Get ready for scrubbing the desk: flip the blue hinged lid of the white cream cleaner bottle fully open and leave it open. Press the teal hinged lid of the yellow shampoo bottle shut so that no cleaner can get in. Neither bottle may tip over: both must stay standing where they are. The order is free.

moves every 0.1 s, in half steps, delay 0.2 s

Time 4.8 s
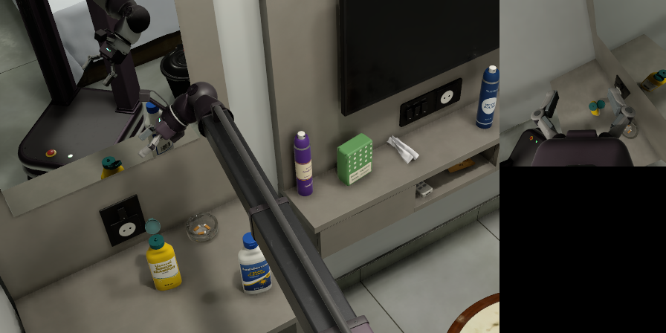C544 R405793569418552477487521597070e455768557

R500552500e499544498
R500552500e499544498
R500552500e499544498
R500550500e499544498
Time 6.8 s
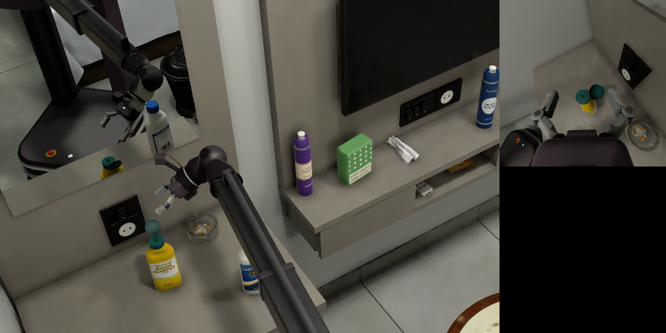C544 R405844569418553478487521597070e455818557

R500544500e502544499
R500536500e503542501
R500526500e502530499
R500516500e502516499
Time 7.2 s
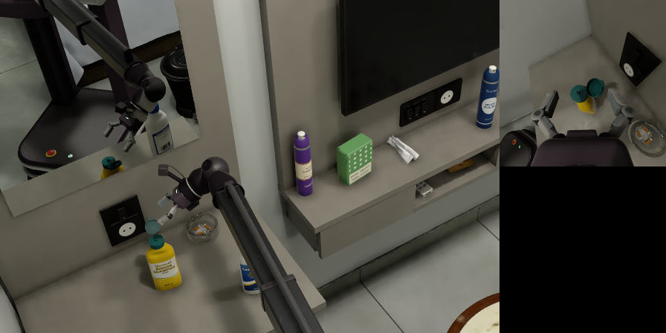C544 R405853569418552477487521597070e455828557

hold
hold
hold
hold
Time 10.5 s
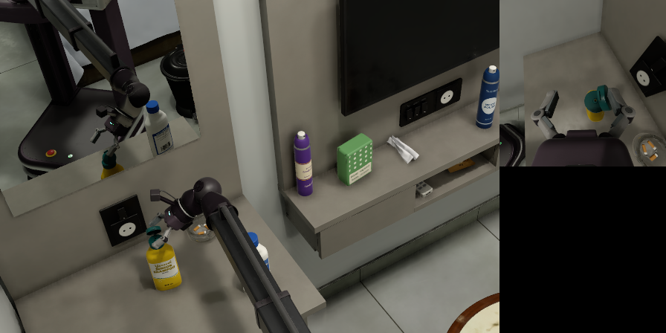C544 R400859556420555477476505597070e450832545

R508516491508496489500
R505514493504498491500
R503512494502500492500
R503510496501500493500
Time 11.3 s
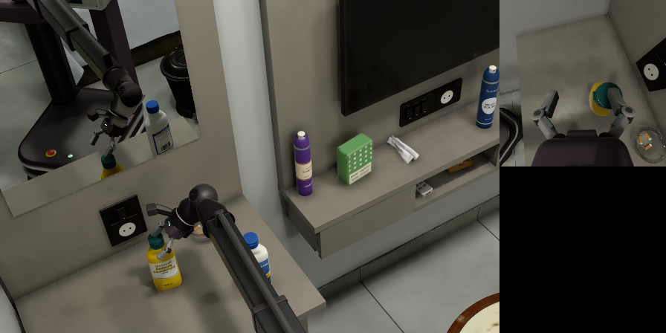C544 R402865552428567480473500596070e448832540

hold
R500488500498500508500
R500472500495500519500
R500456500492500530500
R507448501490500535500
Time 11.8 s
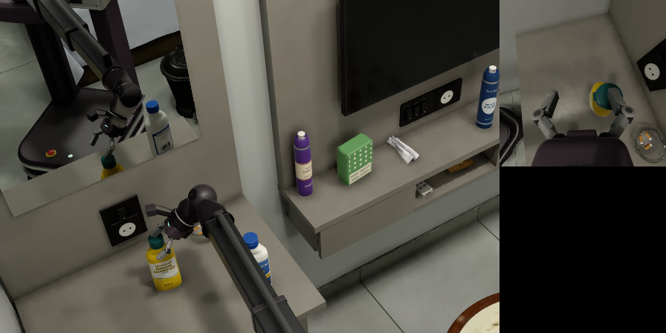C544 R402864552427565479473500596070e449832540

R552460510499502526500
R601480521508504514500
R628492520511504508500
R632500515512504505500
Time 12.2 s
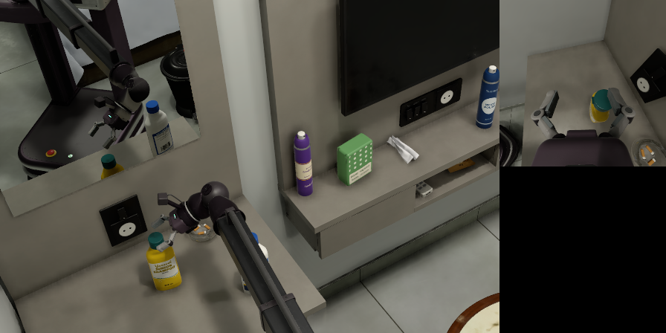C544 R406856553415548477473499596070e458832541

R633502508511504503500
R633500503510504501500
R629500496512504500500
R621500494512504500500
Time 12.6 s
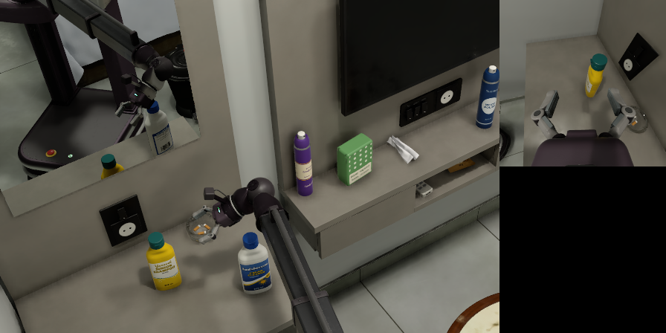C544 R434855556413546484476489597070e484832540

R603500492509504500500
R583500492506502499500
R556502494504502500500
R535502496
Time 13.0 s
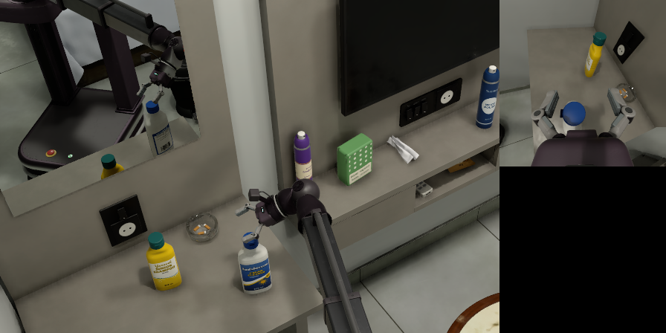C544 R460855555412546490480482596070e508832536

R517502497502500499500
R506500499
R502500499
hold
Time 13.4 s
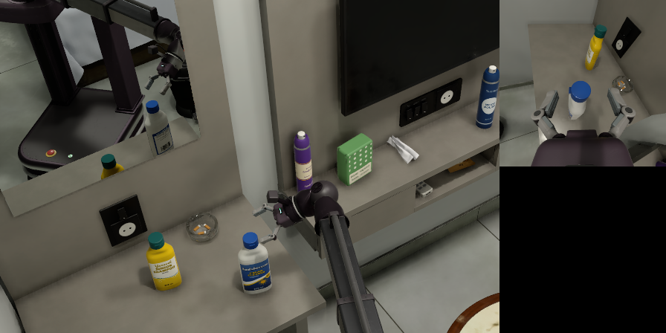C544 R469855554412546492480479596070e516832534

hold
R500498500
hold
hold
R493510499502502495500
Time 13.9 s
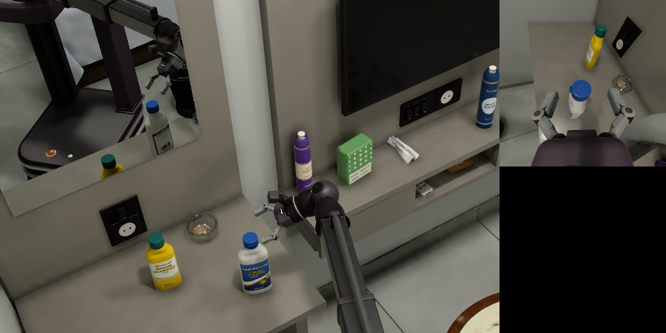C544 R470855554412547492480479596070e516832534

R487518498502502487500
R482524496502504483500
R480528497503504480500
R482526496505504481500
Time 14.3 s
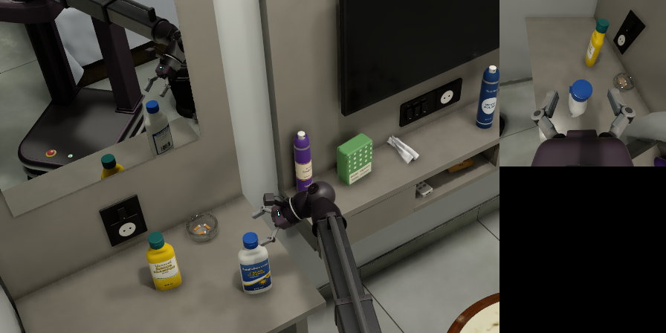C544 R468857554415552493480480596070e514832533

R485522497505502484500
R492516498503502489500
R496510500502502492500
R497506499
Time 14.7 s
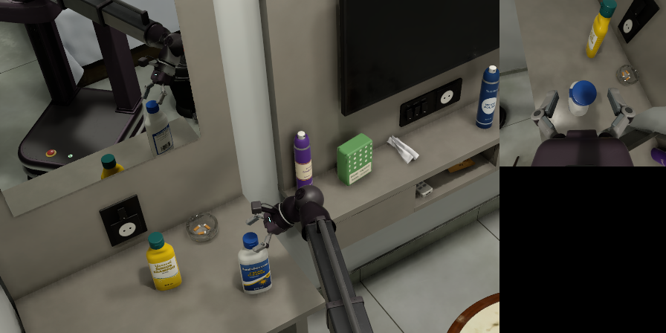C544 R464863553422562497480479596070e508832530

hold
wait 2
R498500501500500500460
hold
R500500500
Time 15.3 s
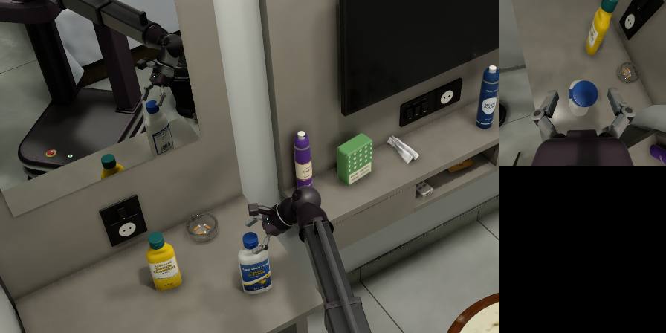C544 R464864553423564498480479596070e506832530

hold
hold
hold
hold
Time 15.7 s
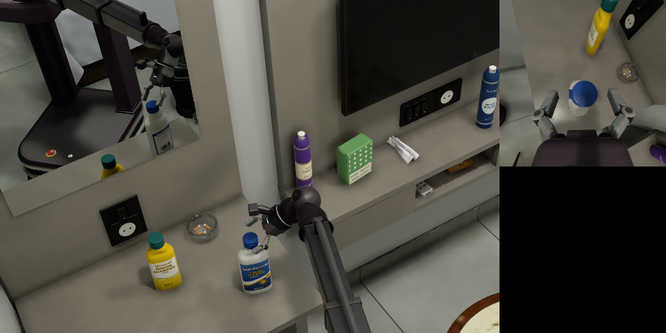C544 R464864553424564498480479596069e506832530

hold
hold
hold
hold
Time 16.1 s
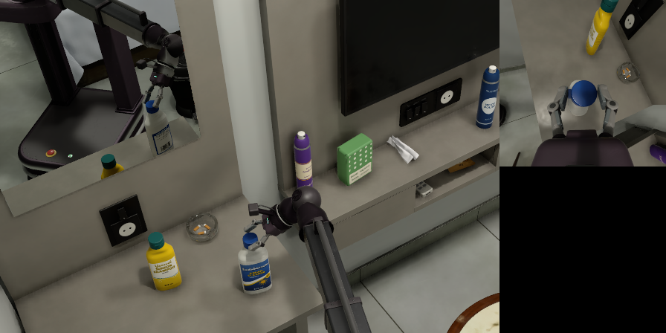C544 R464864553423564498480479596043e506832530

hold
R498500501496500500500
R498500501488500500500
R498498501484498500500
R498498501479498500500
R498498501475500500500
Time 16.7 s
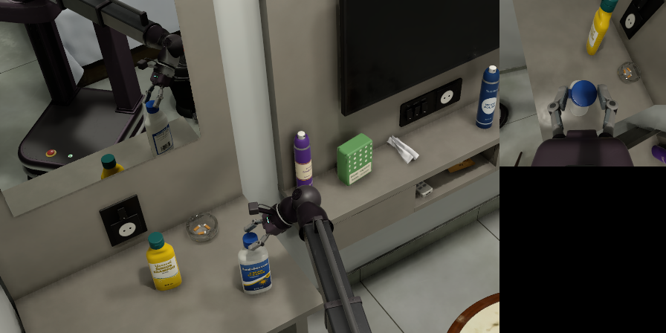C544 R464863553423564496480482596043e506832531

R499496503469500499500
R499496503466500496500
R497496504465498495500
R497496504465498495500
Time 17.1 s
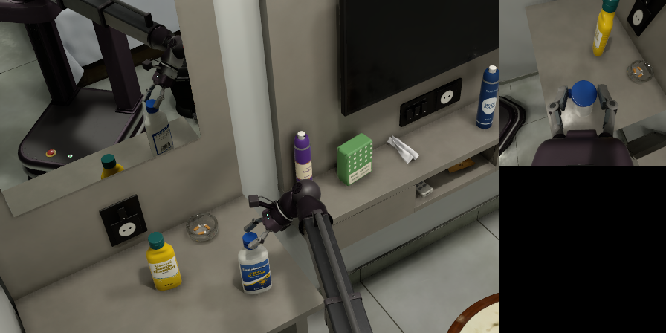C544 R464862554423563486480498598043e506832537

R497496506464500493500
R498496505465500490500
R497496504469498490500
R497498504480498493500
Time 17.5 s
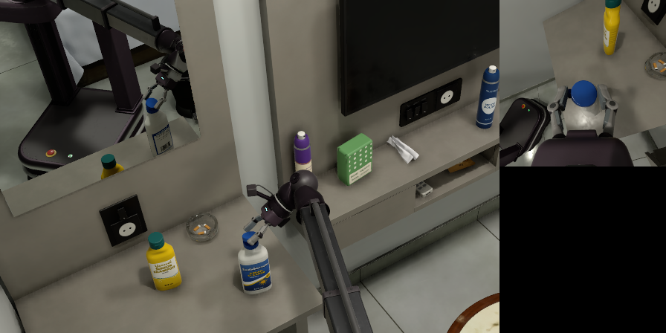C544 R464861555426560469480526595043e504832547

hold
hold
R499500498
hold
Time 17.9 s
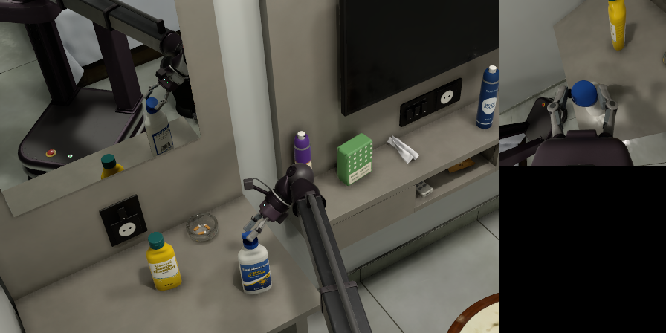C544 R464861556429558461481537591043e503832550

hold
R500500500500500500527
hold
hold
hold
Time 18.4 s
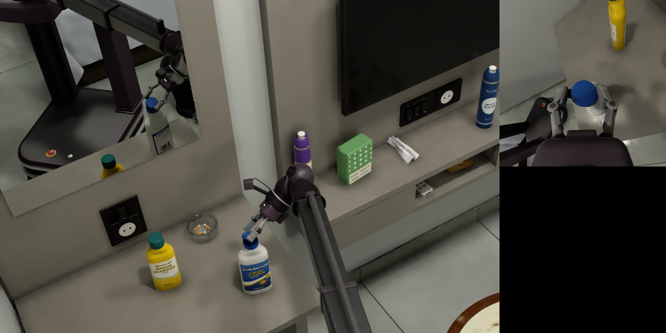C544 R464861555429558461481537591045e503832550

hold
hold
R497502502508500502500
R495506503522500506500
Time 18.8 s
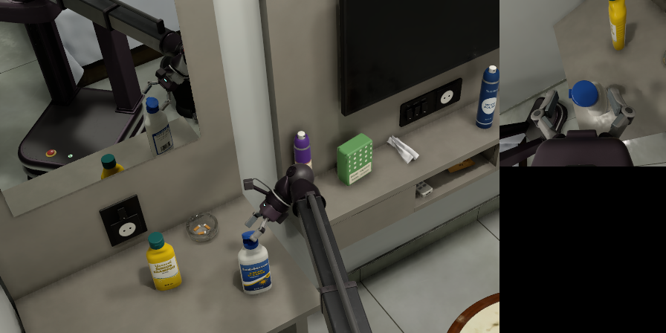C544 R464861555429558461481537591070e503832550

R493508504532500507500
R493508504536500507500
R491508505536500507500
R491508505537498504500
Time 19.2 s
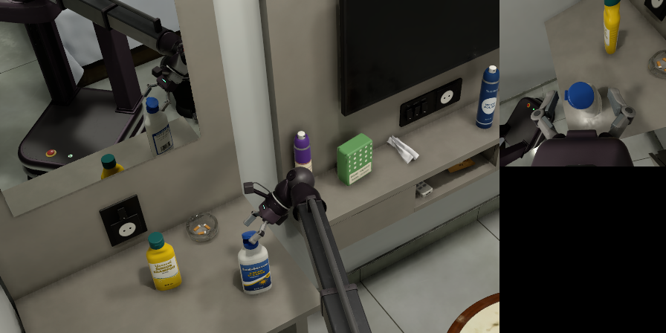C544 R462862556426561471479520596070e504832547

R491500505532494507500
R492486507522490515500
R494476510514490520500
R494474515505494520500
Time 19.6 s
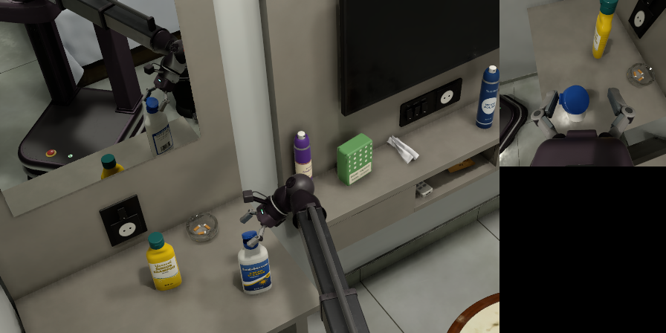C544 R460862557423562484476495597070e503832541

R494474517498498517500
R495476524493502516500
R495482528490504510500
R494488533488506507500
